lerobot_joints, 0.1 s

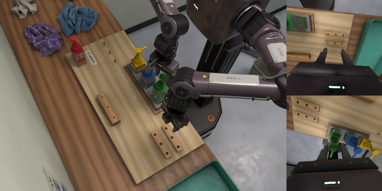R joints 115 -5 -105 94 -70 26 169, 377 104 253, -4 0 -100, 35 -94 -2, 40. L joints 124 56 -129 110 -74 13 -40, 453 294 226, 0 0 -100, -1 100 0, 47. Torso joints 789. Base. Camera 770 558 1168, -26 -40 -88, -86 50 3
{"right_j1.pos": 115.3, "right_j2.pos": -5.0, "right_j3.pos": -105.5, "right_j4.pos": 94.1, "right_j5.pos": -69.7, "right_j6.pos": 25.9, "right_j7.pos": 169.4, "right_grip.pos": 37, "left_j1.pos": 123.7, "left_j2.pos": 55.9, "left_j3.pos": -128.8, "left_j4.pos": 109.8, "left_j5.pos": -74.4, "left_j6.pos": 13.4, "left_j7.pos": -40.0, "left_grip.pos": 43, "t1.pos": 788.7, "forward.pos": 0.0, "left.pos": 0.0, "turn_left.pos": 0.0}

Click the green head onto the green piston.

{"right_j1.pos": 115.3, "right_j2.pos": -5.0, "right_j3.pos": -105.5, "right_j4.pos": 94.0, "right_j5.pos": -69.7, "right_j6.pos": 25.9, "right_j7.pos": 169.3, "right_grip.pos": 37, "left_j1.pos": 123.7, "left_j2.pos": 55.9, "left_j3.pos": -128.8, "left_j4.pos": 109.8, "left_j5.pos": -74.4, "left_j6.pos": 13.4, "left_j7.pos": -40.0, "left_grip.pos": 43, "t1.pos": 788.7, "forward.pos": -0.1, "left.pos": 0.1, "turn_left.pos": 0.0}
